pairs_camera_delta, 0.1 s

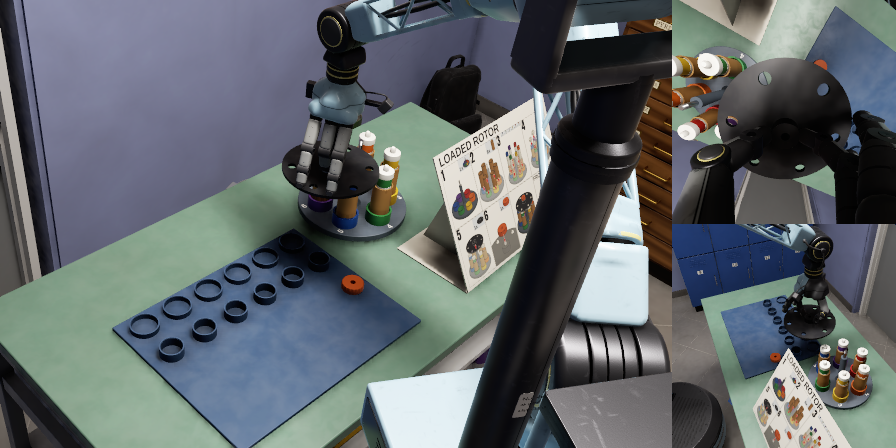R -7 -133 1613, -10 79 61, -30 56 -77, 32, tips 0 -27 175, 30 98 175, 0 28 178, -30 98 176. Camera 2007, 10 -78 -62

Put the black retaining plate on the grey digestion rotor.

position x=+11 y=-48 z=+27 rotation rx=+0.4 ry=-3.1 rz=-2.5 grip=-15 thumb thumb_x=+0 thumb_y=+25 thumb_z=-10 index index_x=+0 index_y=+0 index_z=+0 middle middle_x=+0 middle_y=-41 middle_z=-18 ring ring_x=+0 ring_y=+0 ring_z=+0
